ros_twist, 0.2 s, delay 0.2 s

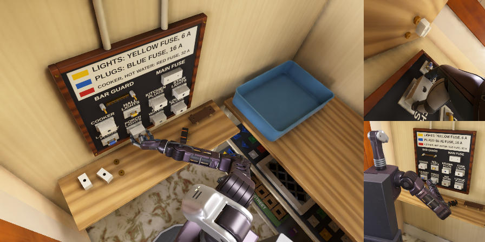R 539 -208 956, 96 -26 0, 26 96 -1, 57, tips 13 8 105, 20 78 107, 5 77 105, -9 36 47, -18 35 43. Base. Camera 95 136 1906, 31 -46 -83, -76 -65 8

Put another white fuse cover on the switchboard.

twist: {linear: {x: 0.037, y: -0.015, z: 0.005}, angular: {x: 0.00, y: 0.00, z: 0.00}}
gripper: {position: 0.042}
thumb: {thumb_x: 0.000, thumb_y: 0.000, thumb_z: 0.000}
index: {index_x: 0.000, index_y: 0.000, index_z: 0.000}
middle: {middle_x: 0.000, middle_y: 0.000, middle_z: 0.000}
ring: {ring_x: 0.000, ring_y: 0.000, ring_z: 0.000}
little: {little_x: 0.000, little_y: 0.000, little_z: 0.000}
cmd_vel: {linear: {x: -0.002, y: 0.000}, angular: {z: 0.00}}
